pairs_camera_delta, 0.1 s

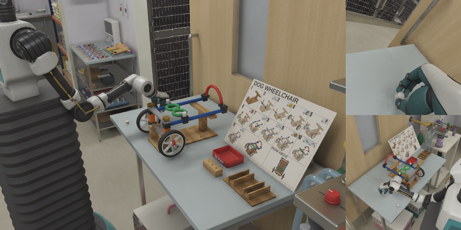R -64 -27 1730, 13 85 51, 60 -48 64, 8, tips 15 34 124, 23 58 126, 5 57 125, -9 40 60, -21 40 54. Base. Camera 734, -5 -91 -42

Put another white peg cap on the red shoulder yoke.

position x=+0 y=+0 z=+0 rotation rx=+0.0 ry=-0.1 rz=+0.1 grip=-8 thumb thumb_x=+1 thumb_y=+14 thumb_z=-4 index index_x=-2 index_y=-8 index_z=-3 middle middle_x=+0 middle_y=-7 middle_z=-3 ring ring_x=+0 ring_y=+1 ring_z=-3 little little_x=+0 little_y=+1 little_z=-2 | base forward=+0 left=+0 turn_left=+0.0
